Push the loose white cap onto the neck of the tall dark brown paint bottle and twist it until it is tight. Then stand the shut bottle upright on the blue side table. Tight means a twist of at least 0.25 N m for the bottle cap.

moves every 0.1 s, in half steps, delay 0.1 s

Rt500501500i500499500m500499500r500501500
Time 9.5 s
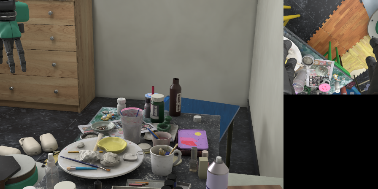C518 R387583585500600500444500583126t518426647i518574647m482574647r482426647e379521609

R509500500495490498500t500509500i500491500m500491500r500509500
R521500498487474496500t500512500i500488500m500488500r500512500
R536496499477458494500t500511500i500489500m500489500r500511500
R546492498468444494500t500508499i500490499m500490499r500510499
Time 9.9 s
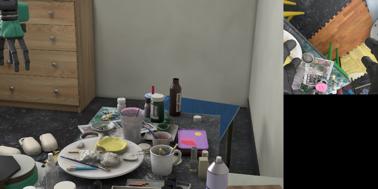C518 R391582585502600493434507575112t518436647i518564647m482564647r482436647e380521611

R554486499461436495500t500506500i500489500m500489500r500511500
R555482498461436498500t500505500i500489500m500489500r500511500
R556476500460436501500t500506500i500488500m500488500r500512500
R559472501457434504500t500507500i500489500m500489500r500511500
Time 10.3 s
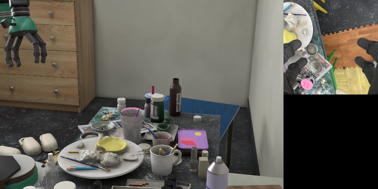C518 R403579584513594469408523531092t518444647i518551647m482551647r482449647e384521624

R562466502454434511500t500508500i500489500m500489500r500511500
R566462502451434514500t500508500i500488500m500488500r500512500
R570460504450432517500t500509500i500490500m500490500r500510500
R570458504450434521500t500509500i500495500m500495500r500505500
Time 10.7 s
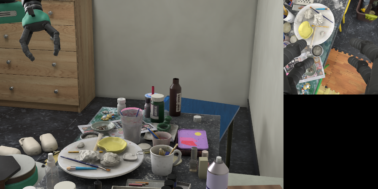C518 R418571583527581448404515475069t518453647i518538647m482538647r482462647e388521636

R571458506450436526500t500509500i500497500m500497500r500503500
R574460509450436529500t500501500i500497500m500497500r500503500
R574464509451438532500t500508499i500484497m500484497r500516497
R577468509451440537500t500504500i500499500m500499500r500501500
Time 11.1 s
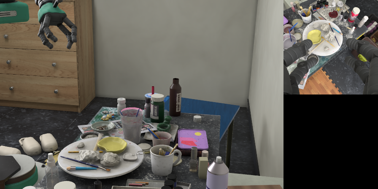C518 R434562585540567437429479433056t518461647i518533647m482533647r482467647e395521644

R579474513453442540500t500510499i500490498m500490498r500510498
R581480516455442544500t500501500i500507501m500507501r500493501
R583488516456442545500
R583494516458442549500
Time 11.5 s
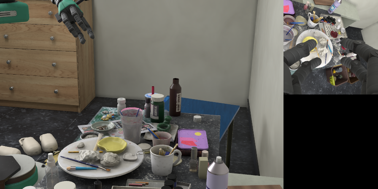C518 R452557587549558435475438426043t518469646i518527646m482527646r482473646e405521647

R583498520458444549500
R583500525458444549500
R583500525458444549500i500501500m500501500r500499500
R584500526457442547500
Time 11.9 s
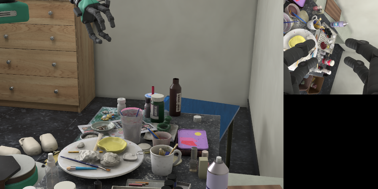C518 R471556592554557438531418451050t518467646i518532647m482532647r482468647e419521648

R583500529457442547500
R584502531455444548500
R583508533457444547500
R581516534461442550500
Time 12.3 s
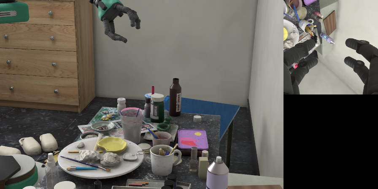C518 R489557599558558443571430500050t518467646i518533647m482533647r482467647e433521650

R579524535463440551500
R580530537469440552500
R579536540473440552500
R580538542476438553500
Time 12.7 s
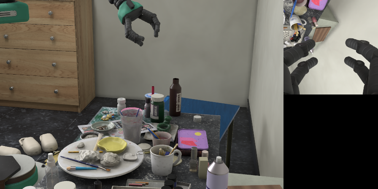C518 R507563607557568453580467550050t518467646i518533647m482533647r482467647e450521651

R578540541478436552500
R576542542482434552500
R573542541487432552500
R571538542492432549500
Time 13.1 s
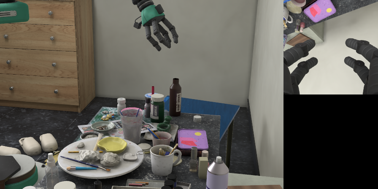C518 R524572616546583467551505586050t518467646i518533647m482533647r482467647e472521651

R568534544495434547500
R565530543498434544500
R564526541502434542500
R562520540505436540500
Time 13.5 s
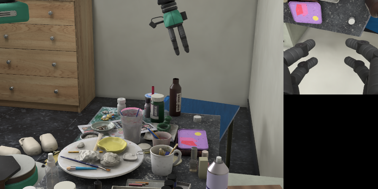C518 R538580626527595484498517598050t518467646i518533647m482533647r482467647e497521650

R558514542508440537500
R551510537509444531500
R541504531510454524500
R527502522508468516500
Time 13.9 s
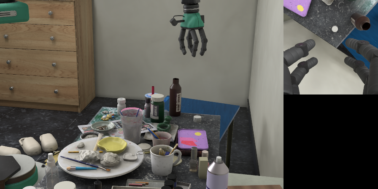C518 R550583635506600497453506588050t518467646i518533647m482533647r482467647e522521649

R515500512505482509500
hold
hold
R503500501i500499500m500499500r500501500
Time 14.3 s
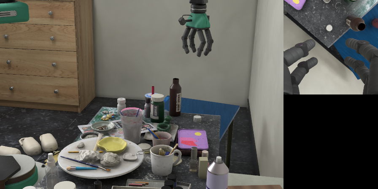C518 R552583637500600500443500582050t518467646i518533647m482533647r482467647e530521649

R517500502500500500500t500504500i500495500m500495500r500505500
R529500503500498500500
R522500502t500504500i500495500m500495500r500505500
Rt500504500i500496500m500496500r500504500
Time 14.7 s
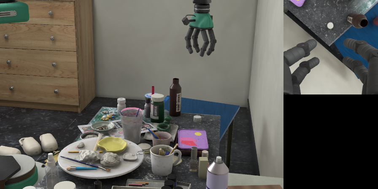C518 R556583638500600500442500582043t518470646i518529647m482529647r482471647e533521649

Rt500507499i500490498m500490498r500510498
R499500498t500502500i500499500m500499500r500501500
Rt500506499i500490498m500490498r500510498
Rt500499501i500503501m500503501r500497501
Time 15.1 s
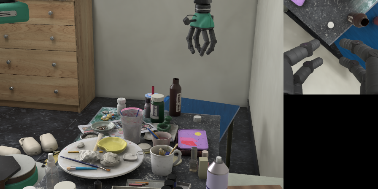C518 R556583638500600500442500582032t518475646i518523646m482523646r482477646e534521649

R502502499i500503501m500503501r500497501
R500508500e502508499
R500518500e500518500
R500530500e500530500
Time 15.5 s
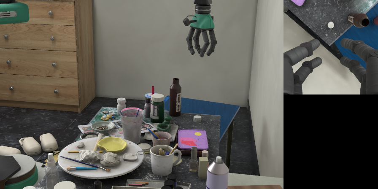C518 R556584638500600500442500582035t518475647i518525647m482525647r482475647e534522649

R500540500e500538500
R500546500e500542500
R500552500e500544500
R500558500e500544500
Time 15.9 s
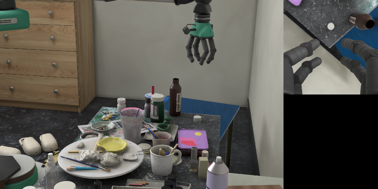C518 R557593638500600500442500582035t518474647i518525647m482525647r482475647e534530649

R500554500e500542500
R500556500e500544500
R500556500e500542500
R500558500e500544500
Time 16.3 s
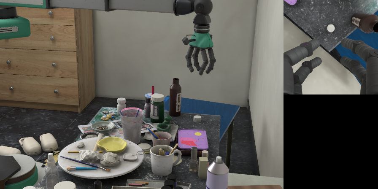C518 R557603638500600500442500582035t518474647i518525647m482525647r482475647e534540649

R500558500e500542500
R500558500e500544500
R500558500e500544500
R500556500e500542500
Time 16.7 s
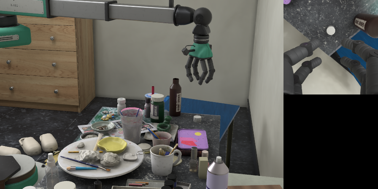C518 R557613638500600500442500582035t518474647i518525647m482525647r482475647e534550649

R500556500e500544500
R500558500e500542500
R500556500e500544500
R500556500e500542500
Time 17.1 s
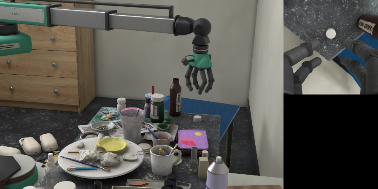C518 R557623638500600500442500582035t518474647i518525647m482525647r482475647e534560649

R500558500e500544500
R500556500e500542500
R500556500e500544500
R500554500e500544500
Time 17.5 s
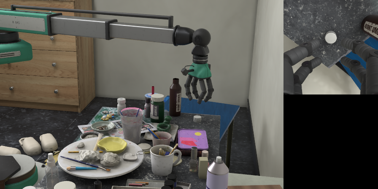C518 R557633638500600500442500582035t518474647i518525647m482525647r482475647e534570649

R500550500e500544500
R500542500e500542500
R500528500e500528500
R500514500e500514500
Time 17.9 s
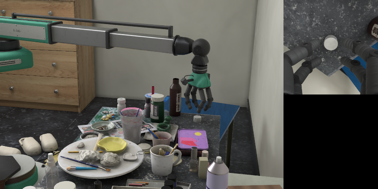C518 R557642638500600500442500582035t518474647i518525647m482525647r482475647e534580649

R500502500
hold
hold
hold
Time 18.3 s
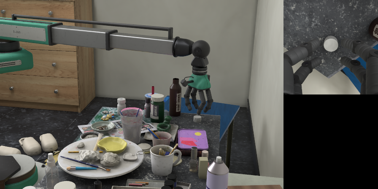C518 R557643638500600500442500582035t518474647i518525647m482525647r482475647e534581649

R500502500
R500510500e500510500
R500526500e500524500
R500540500e500538500
R500544500e500544500
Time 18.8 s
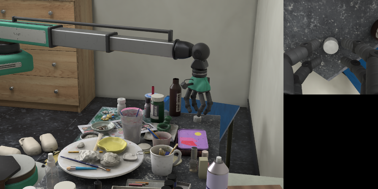C518 R557646638500600500442500582035t518474647i518525647m482525647r482475647e534584649

R500538500e500538500
R500522500e500522500
hold
hold
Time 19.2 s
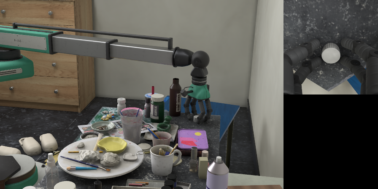C518 R557653638500600500442500582035t518474647i518525647m482525647r482475647e534592649

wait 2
Rt500505500i500496500m500496500r500504500
Ri500495500m500495500r500505500
Rt500505500i500495500m500495500r500505500
Rt500505500i500495500m500495500r500505500
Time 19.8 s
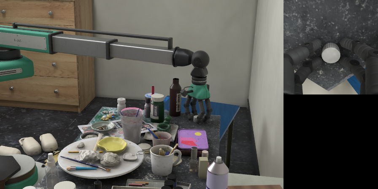C518 R557653638500600500442500582029t518478647i518523647m482523647r482477647e534591649

Rt500505500i500495500m500495500r500505500
Rt500505500i500495500m500495500r500505500
Rt500505500i500495500m500495500r500505500
Rt500505500i500495500m500495500r500505500
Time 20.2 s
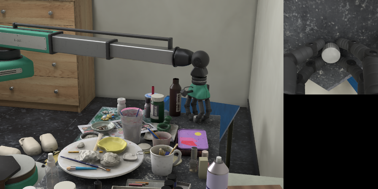C518 R557653638500600500442500582018t518484647i518517647m482517647r482483647e534591649

Rt500505500i500495500m500495500r500505500
Rt500505498i500492497m500492497r500508497
Rt500515493i500478489m500478489r500522489
Rt500522487i500468480m500468480r500532480
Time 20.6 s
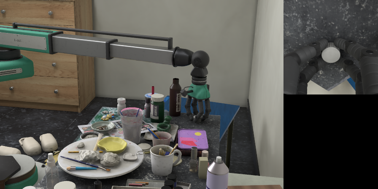C518 R557653638500600500442500582008t518489647i518513647m482513647r482487647e534591649

Rt500518490i500474485m500474485r500527485
Ri500475487m500477488r500525487
Rt498515492m500477487
hold
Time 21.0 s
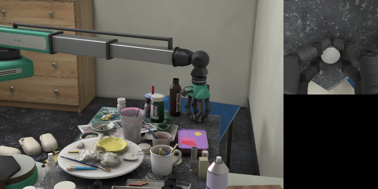C518 R557653638500600500442500582000t520493644i518509645m482507644r482491645e534591649

Rm500478488r500524487
Rt498514493i500477488r500523488
R500496500m500479489
R500486500r500522488e500486500
R500474500t498514493i500478488m500480489e500474500
R500462500t498513493i500478489r500521489e500464500
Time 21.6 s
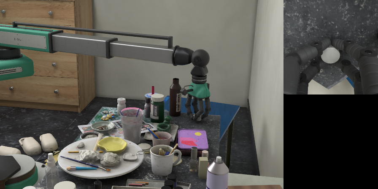C518 R557651638500600500442500582000t520493645i518509645m482507645r482491645e534590649

R500454500t498513494i500479490m500481490e500458500
R500446500r500520490e500456500
R500444500t498512494i500480490e500456500
R500444500m500482491e500456500
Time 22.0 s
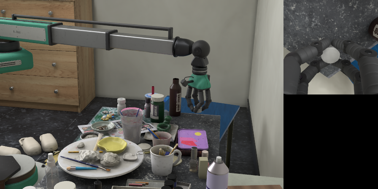C518 R557641638500600500442500582001t520493645i518509645m482507645r482491645e534581649

R500442500t498512494i500481491m500483492r500519491e500458500
R500444500r500518491e500456500
R500444500t498511495i500482492m500484492r500518492e500456500
R500444500e500458500
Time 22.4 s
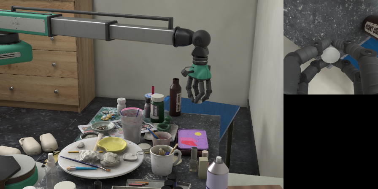C518 R557631638500600500442500582001t520493645i518509645m482507645r482491645e534571649

R500442500t498510495i500483492m500485492r500516492e500456500
R500444500m500486493r500516493e500456500
R500444500t499510496i500484493r500515493e500456500
R500444500t499509496i500485493m500487494r500514494e500456500
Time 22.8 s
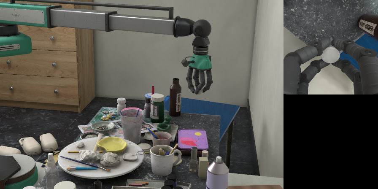C518 R557621638500600500442500582001t520492645i518510645m482508645r482491645e534561649

R500444500e500456500
R500442500t498508496i500487494m500489495r500513494e500456500
R500444500i500487495r500513495e500456500
R500444500t498507497i500488495m500490496r500512495e500456500
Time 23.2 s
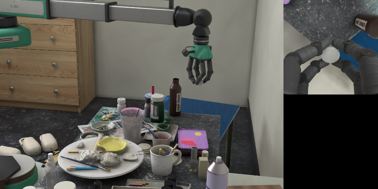C518 R557611638500600500442500582002t520492646i518510646m482508645r482491646e534551649

R500446500i500489495m500491496r500511495e500456500
R500454500t499507497r500511495e500456500
R500468500t499506497i500490496m500492496r500510496e500468500
R500484500t499506498m500492497e500484500
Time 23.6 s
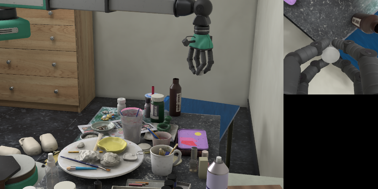C518 R556602638500600500442500582002t520492646i518510646m482508645r482490646e534541649

Ri500491497r500509497
hold
Rt499505498m500493497
Rt499504498i500492497m500494498r500507497
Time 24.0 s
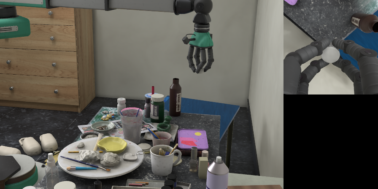C518 R557601638500600500442500582003t520492646i518510646m482509646r482490646e534539649

Rt499503499i500494498m500496499r500505498
R490500507t499502499i500496499m500497499r500504499
R474500523t499501499m500498499r500503499
R452500538i500497499
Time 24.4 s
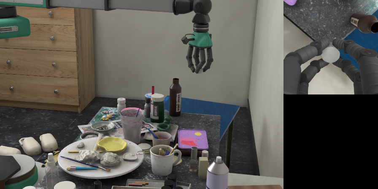C518 R555601639500600500442500582004t520491646i518511647m482509646r482490646e533539650

R436500549m500499499r500502499
R431500554i500496498m500498499r500504498
R435500552t499504499i500493498m500495498r500506498
R447500541t499506498i500491497m500493497r500508497
